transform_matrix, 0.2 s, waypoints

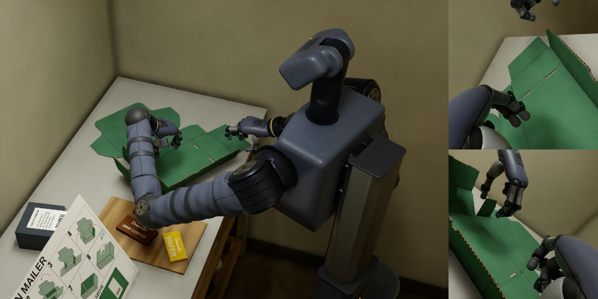R 404 -146 103, 39 15 -91, 85 33 42, 34, tips 15 13 111, 15 81 111, 6 44 74, -10 40 66, -21 39 60. L 560 24 104, 14 -4 -99, 12 99 -2, 54, tips 15 -13 124, 24 -81 125, 7 -81 125, -10 -40 66, -21 -39 60. Base. Camera -499 1075 1486, 45 -58 -68, -76 -64 4
right matrix: -0.362 0.845 0.394 0.404 0.932 0.328 0.153 -0.146 0.000 0.422 -0.906 0.103; gripper: 0.034; thumb: 0.015 0.013 0.111; index: 0.015 0.081 0.111; middle: 0.006 0.044 0.074; ring: -0.010 0.040 0.066; little: -0.021 0.039 0.060
left matrix: -0.983 0.120 0.136 0.560 0.116 0.992 -0.038 0.024 -0.140 -0.021 -0.990 0.104; gripper: 0.054; thumb: 0.015 -0.013 0.124; index: 0.024 -0.081 0.125; middle: 0.007 -0.081 0.125; ring: -0.010 -0.040 0.066; little: -0.021 -0.039 0.060
base: 0.000 0.000 0.000

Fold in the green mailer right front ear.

right matrix: -0.367 0.845 0.388 0.404 0.930 0.333 0.155 -0.147 0.002 0.418 -0.909 0.103
left matrix: -0.982 0.129 0.140 0.566 0.125 0.991 -0.036 0.023 -0.143 -0.018 -0.990 0.029; gripper: 0.059; thumb: 0.015 -0.009 0.124; index: 0.024 -0.084 0.125; middle: 0.007 -0.083 0.125; little: -0.022 -0.040 0.058
base: 0.000 0.000 -0.001
